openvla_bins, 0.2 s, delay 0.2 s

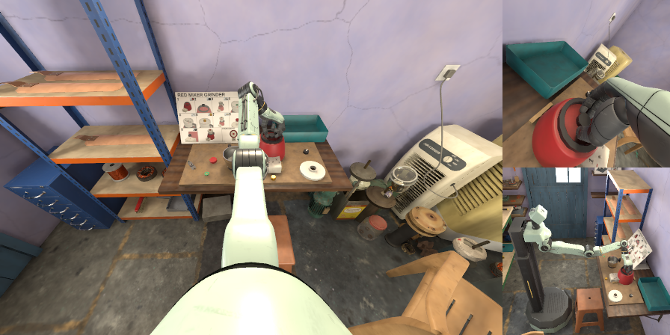R 109 -176 881, 1 70 72, 98 -14 12, 27, tips 18 31 149, 31 78 150, 8 78 150, -14 52 67. Base. Head 0 46. Camera 665, 0 -69 -72

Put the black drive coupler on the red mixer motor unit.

128 128 128 128 128 128 86 128 128 128 128 129 128 128 131 128 128 126 133 128 128 128 128 128
